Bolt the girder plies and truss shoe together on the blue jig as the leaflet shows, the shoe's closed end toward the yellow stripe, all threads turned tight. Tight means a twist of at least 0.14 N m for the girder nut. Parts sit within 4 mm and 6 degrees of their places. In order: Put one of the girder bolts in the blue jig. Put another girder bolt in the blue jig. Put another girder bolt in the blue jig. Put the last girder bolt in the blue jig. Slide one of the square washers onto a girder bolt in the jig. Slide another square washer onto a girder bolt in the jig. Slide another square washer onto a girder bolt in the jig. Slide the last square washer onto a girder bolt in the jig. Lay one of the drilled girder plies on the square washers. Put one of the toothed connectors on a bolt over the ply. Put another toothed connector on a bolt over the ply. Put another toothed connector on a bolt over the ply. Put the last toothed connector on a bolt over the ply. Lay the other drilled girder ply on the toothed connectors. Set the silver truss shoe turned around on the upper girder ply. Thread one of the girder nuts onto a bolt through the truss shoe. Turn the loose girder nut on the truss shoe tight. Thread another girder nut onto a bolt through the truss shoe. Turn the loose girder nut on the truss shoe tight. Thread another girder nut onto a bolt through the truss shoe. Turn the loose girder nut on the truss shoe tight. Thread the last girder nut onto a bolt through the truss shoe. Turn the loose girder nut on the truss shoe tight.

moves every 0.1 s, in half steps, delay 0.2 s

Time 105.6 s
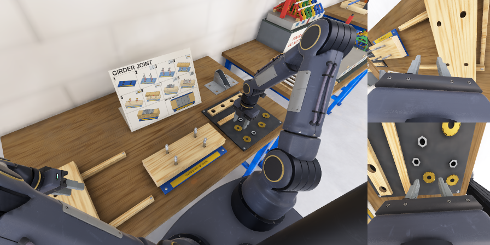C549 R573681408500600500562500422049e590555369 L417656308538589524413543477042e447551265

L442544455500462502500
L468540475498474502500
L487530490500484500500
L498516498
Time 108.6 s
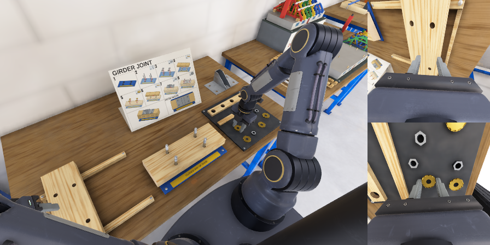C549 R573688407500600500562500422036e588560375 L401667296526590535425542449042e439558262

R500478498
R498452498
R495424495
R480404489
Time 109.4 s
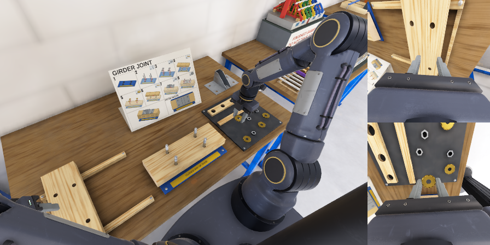C549 R567665405500600501562500422036e590548360 L401667296526590535425542449042e439558262

R392472443
R391488436
R393496431
R394498425
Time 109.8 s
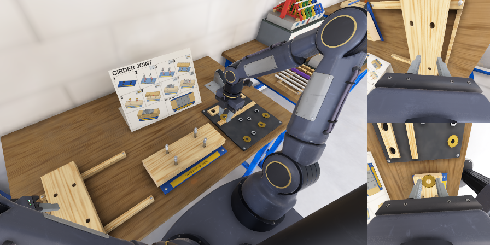C549 R546656394501600500562500422036e587543353 L401667296526590535425542449042e439558262

R403500422
R406500416
R409498411
R412498405
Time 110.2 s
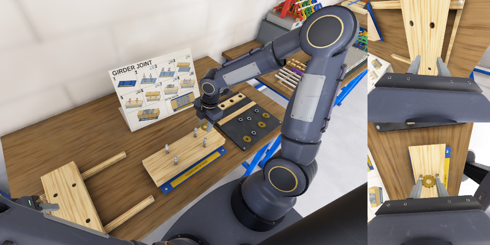C549 R524655378501600500562500422036e577543354 L401667296526590535425542449042e439558262

R418500404
R428502414
R439504424
R458506445
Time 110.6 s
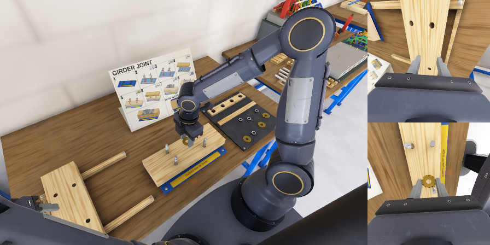C549 R506656358501600500562500422036e565544353 L401667296526590535425542449042e439558262

R475510466
R490510484
hold
R502502498
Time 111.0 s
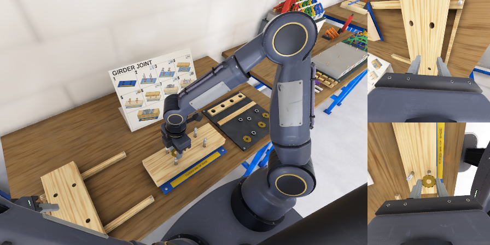C549 R497657348500600500562500422036e555545350 L401667295526590535425542449042e439558262

hold
hold
hold
hold
hold
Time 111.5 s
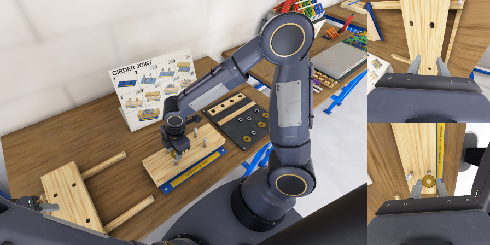C549 R497658348500600500562500422036e554545350 L401667296526590535425542449042e439558262

R506498501
hold
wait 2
R500510498e488502496
R500522498
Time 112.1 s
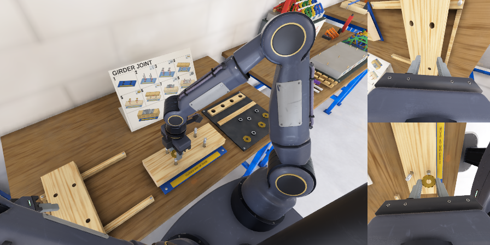C549 R497658348500600500562500422036e554545350 L401667296526590535425542449042e439558262

R502526498
R504526501
R502528500
R502536498
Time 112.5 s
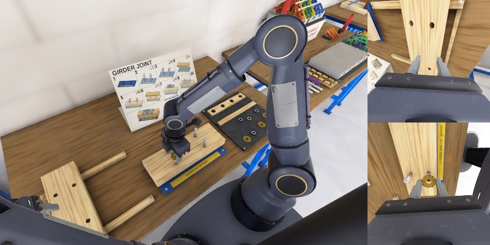C549 R497662348500600500562500422036e551546350 L401667296526590535425542449042e439558262

R502548500
R502556500
R502544498
R502526498
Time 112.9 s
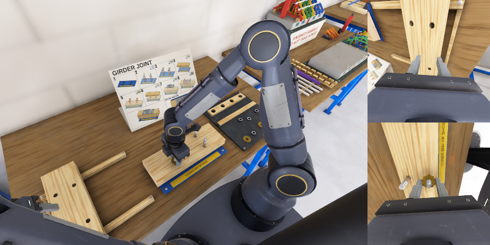C549 R497671348500600500562500422036e545549352 L401667296526590535425542449042e439558262

R502510498
R502504500
hold
hold
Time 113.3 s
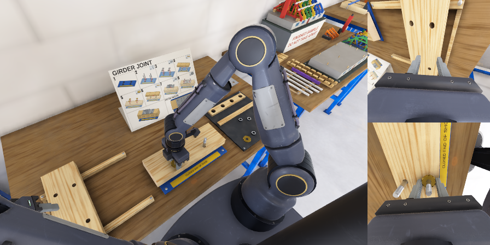C549 R497676348500600500562500422036e540552352 L401667296526590535425542449042e439558262

R502500500500500500513
hold
hold
hold
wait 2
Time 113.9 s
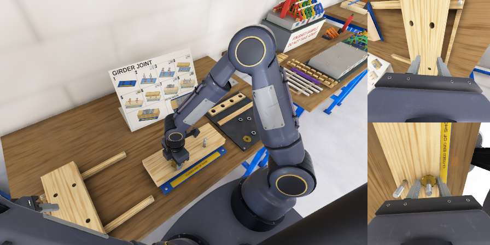C549 R497677348500600500562500422049e540552353 L401667296526590535425542449042e439558262

R504490499
R504476499
R502448498
R502416500
R516408525
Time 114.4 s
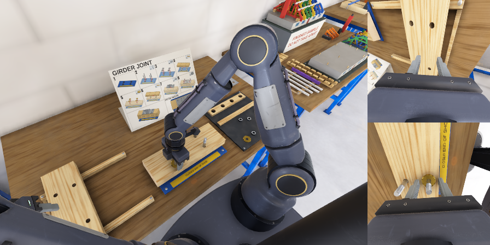C549 R497674348500600500562500422049e542551352 L401667296526590535425542449042e439558262

R544426570
R568456606500500500500
R582482620
R593496620
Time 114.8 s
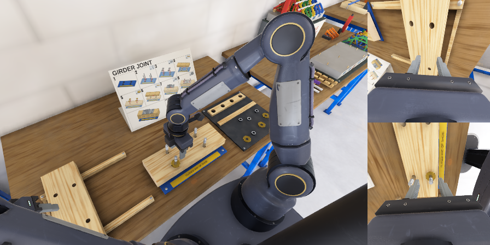C549 R501658354500600500563500422049e557545352 L401667295527590535425542449042e439558262

R598500609
R607500592
R618500575
R627500556
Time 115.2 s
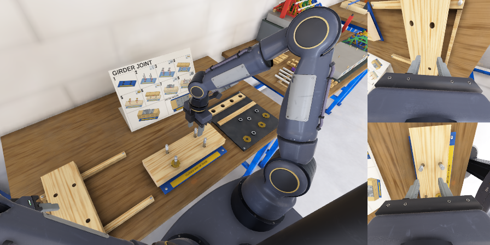C549 R519656378500600500563500422049e573545356 L401667296526590535425542449042e439558262

R632500539
R642508522
R649520507
R638542495
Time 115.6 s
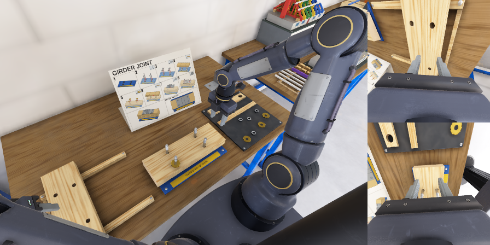C549 R544656392500600500563500422049e586543353 L401667296526590535425542449042e439558262

R625566489
R599582489
R560584493
R531572497
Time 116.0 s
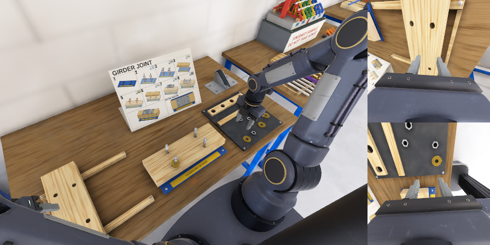C549 R573665392500600500562500422049e595543350 L401667296526590535425542449042e439558262

R512550498
R504526499
R500510498
hold
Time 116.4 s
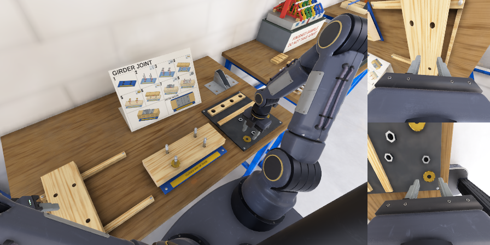C549 R581680391500600500563500422049e594550361 L401667296526590535425542449042e439558262

hold
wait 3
R500500498
R498500498
hold
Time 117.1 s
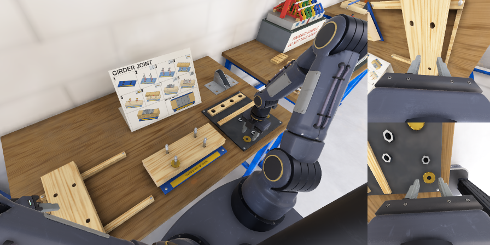C549 R581681391500600500563500422049e594550362 L401667296526590535425542449042e439558262

hold
R502498498
R502500498
R502506498
R502514498
R504524499
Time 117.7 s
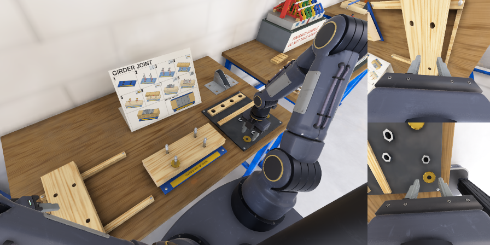C549 R581681391500600500563500422049e594550362 L401667296526590535425542449042e439558262

R504528499
R502524498
R500516498
R500506500
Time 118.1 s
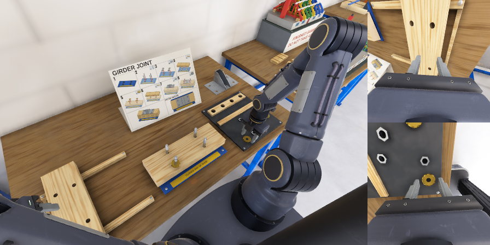C549 R582686391500600500562500422049e593553367 L401667296526590535425542449042e439558262

hold
R502500498
hold
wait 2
R500500500500500500460
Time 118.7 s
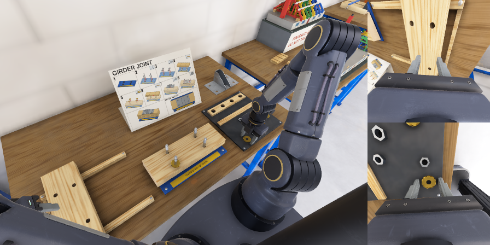C549 R582688391500600500563500422049e592555369 L401667296526590535425542449042e439558262

R500500500500500500460
R500498498500500500460
hold
R502498498500500500463
hold
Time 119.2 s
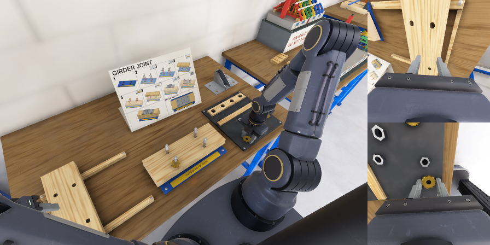C549 R581688391500600500563500422037e592555369 L401667296526590535425542449042e439558262

R502492500
R500478498
R498452498
R496420499
R481398505
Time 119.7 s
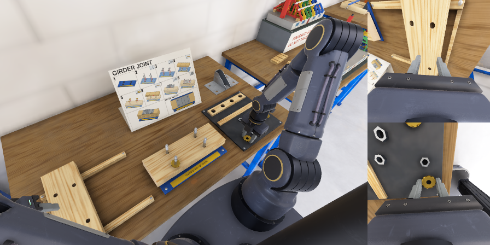C549 R582686391500600500562500422037e592554367 L401667296526590535425542449042e439558262

R456390511
R424402518
R393424524
R371450524
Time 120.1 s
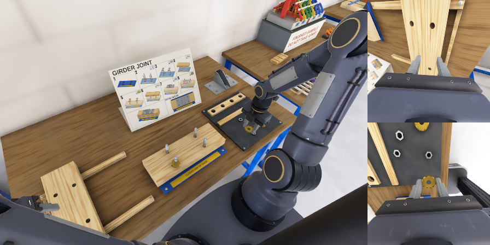C549 R577667392500600500563500422037e595544351 L401667296526590535425542449042e439558262

R361476521
R361492509
R365498493e429514539
R370498476
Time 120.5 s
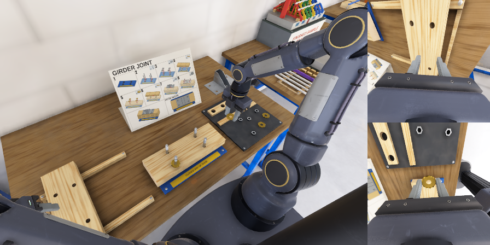C549 R552655397501600500563499422037e589544353 L401667296526590535425542449042e439558262

R377498460
R383500445
R388500430
R390500414
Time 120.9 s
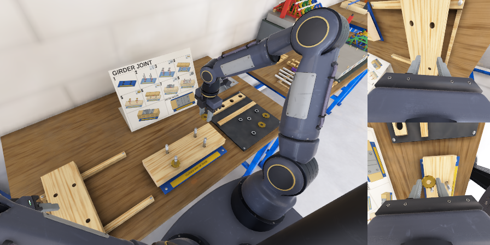C549 R524655393501600500562499422037e574546359 L401667296526590535425542449042e439558262

R399498405
R412500403
R427502414
R445508435
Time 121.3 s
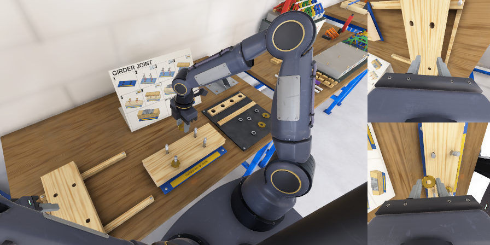C549 R501655376501600500562500422037e560548358 L401667296526590535425542449042e439558262

R470512461
R491510482
R497504493
R500500498
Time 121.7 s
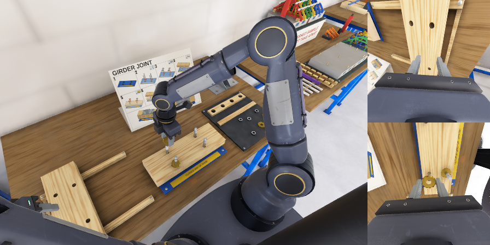C549 R489657362501600500562500422037e549549355 L401667295526590535425542449042e439558262

hold
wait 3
R506500501
hold
R504498501
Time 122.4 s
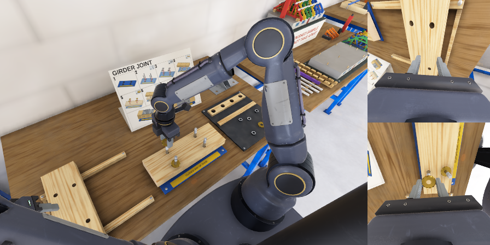C549 R488658361500600500563500422037e548549355 L401667296526590535425542449042e439558262

hold
hold
R502510498
R500522498
R500528498
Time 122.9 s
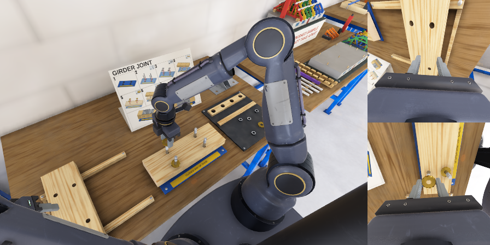C549 R488658361500600500562500422037e549549355 L401667296526590535425542449042e439558262

R502526500
R504530501
R504536501
R502548498
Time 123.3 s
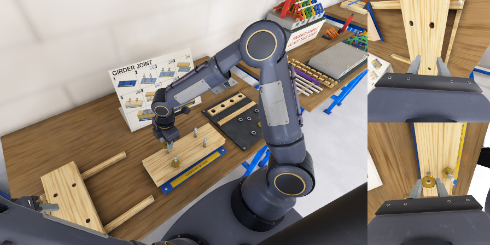C549 R488663361500600500563500422037e546551356 L401667296526590535425542449042e439558262

R502554498
R502544500
R502526500
R504512501
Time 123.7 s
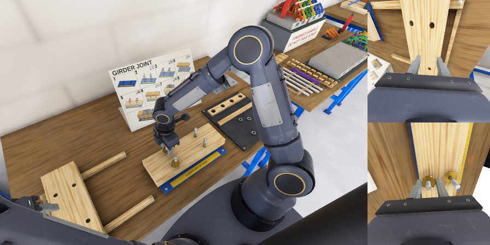C549 R488673361501600500563500422037e540556358 L401667296526590535425542449042e439558262

hold
R502500500
hold
hold
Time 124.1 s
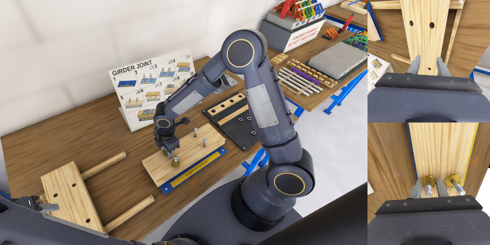C549 R488676361500600500562500422037e538557358 L401667295526590535425542449042e439558262

R502500498500500500512
hold
hold
hold
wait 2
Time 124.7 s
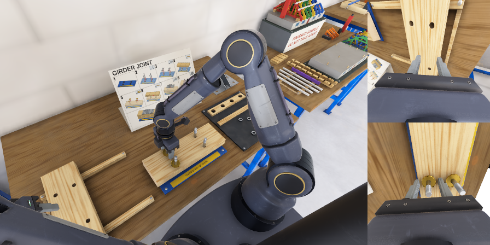C549 R488677361501600500562500422049e538557358 L401667296526590535425542449042e439558262

R502490500
R502476500
R502452500
R504422501
R518412513
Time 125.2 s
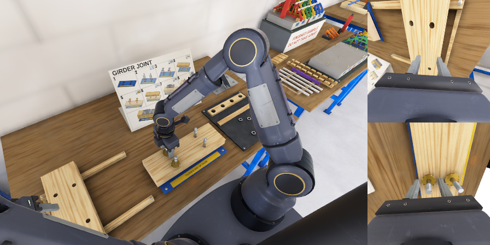C549 R488673361500600500563500422049e539556358 L401667296526590535425542449042e439558262

R547424538500502500500
R575450562
R595478580500502500500
R604496583500502500500
